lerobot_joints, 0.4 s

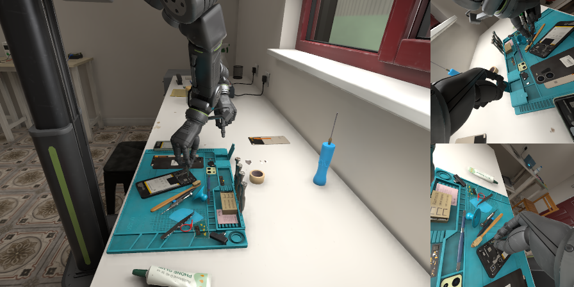R joints 57 40 -123 89 -106 72 23, 278 -289 824, 1 3 -100, -78 -63 -3, 1, tips 14 32 104, 20 44 106, 5 47 105, -8 35 51, -18 34 46. L joints 58 -2 -120 53 113 -18 -44, 421 -119 842, -6 0 -100, -13 99 1, 0, tips 28 -65 79, 24 -89 104, 5 -33 54, -8 -32 49, -18 -31 46. Torso joints 924. Base. Camera 189 -866 1180, 24 86 -45, 96 -26 2
{"right_j1.pos": 57.4, "right_j2.pos": 40.0, "right_j3.pos": -122.8, "right_j4.pos": 89.2, "right_j5.pos": -105.9, "right_j6.pos": 71.8, "right_j7.pos": 23.0, "right_grip.pos": 1, "right_thumb_x.pos": 14.1, "right_thumb_y.pos": 32.4, "right_thumb_z.pos": 104.2, "right_index_x.pos": 20.5, "right_index_y.pos": 44.0, "right_index_z.pos": 105.7, "right_middle_x.pos": 4.5, "right_middle_y.pos": 47.2, "right_middle_z.pos": 105.1, "right_ring_x.pos": -8.5, "right_ring_y.pos": 35.1, "right_ring_z.pos": 50.9, "right_little_x.pos": -18.3, "right_little_y.pos": 33.7, "right_little_z.pos": 46.0, "left_j1.pos": 58.4, "left_j2.pos": -2.3, "left_j3.pos": -120.1, "left_j4.pos": 53.1, "left_j5.pos": 113.2, "left_j6.pos": -18.3, "left_j7.pos": -44.4, "left_grip.pos": 0, "left_thumb_x.pos": 27.7, "left_thumb_y.pos": -65.2, "left_thumb_z.pos": 79.1, "left_index_x.pos": 23.6, "left_index_y.pos": -89.1, "left_index_z.pos": 104.2, "left_middle_x.pos": 4.6, "left_middle_y.pos": -33.4, "left_middle_z.pos": 53.7, "left_ring_x.pos": -7.9, "left_ring_y.pos": -31.7, "left_ring_z.pos": 49.4, "left_little_x.pos": -18.2, "left_little_y.pos": -31.3, "left_little_z.pos": 46.2, "t1.pos": 924.1, "forward.pos": 0.0, "left.pos": 0.0, "turn_left.pos": 0.0}

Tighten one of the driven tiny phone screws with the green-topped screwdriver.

{"right_j1.pos": 56.6, "right_j2.pos": 40.1, "right_j3.pos": -121.9, "right_j4.pos": 87.6, "right_j5.pos": -104.2, "right_j6.pos": 71.1, "right_j7.pos": 23.3, "right_grip.pos": 0, "right_thumb_x.pos": 13.5, "right_thumb_y.pos": 36.6, "right_thumb_z.pos": 103.0, "right_index_x.pos": 20.1, "right_index_y.pos": 42.9, "right_index_z.pos": 105.3, "right_middle_x.pos": 5.4, "right_middle_y.pos": 43.7, "right_middle_z.pos": 103.2, "right_ring_x.pos": -8.6, "right_ring_y.pos": 35.1, "right_ring_z.pos": 50.5, "right_little_x.pos": -17.4, "right_little_y.pos": 33.7, "right_little_z.pos": 45.2, "left_j1.pos": 58.3, "left_j2.pos": -2.3, "left_j3.pos": -120.0, "left_j4.pos": 52.9, "left_j5.pos": 113.3, "left_j6.pos": -18.4, "left_j7.pos": -44.6, "left_grip.pos": 0, "left_thumb_x.pos": 27.7, "left_thumb_y.pos": -65.3, "left_thumb_z.pos": 78.9, "left_index_x.pos": 24.0, "left_index_y.pos": -92.3, "left_index_z.pos": 102.3, "left_middle_x.pos": 4.6, "left_middle_y.pos": -33.4, "left_middle_z.pos": 53.6, "left_ring_x.pos": -7.9, "left_ring_y.pos": -31.8, "left_ring_z.pos": 49.3, "left_little_x.pos": -18.1, "left_little_y.pos": -31.3, "left_little_z.pos": 46.1, "t1.pos": 924.0, "forward.pos": 0.0, "left.pos": 0.0, "turn_left.pos": 0.0}
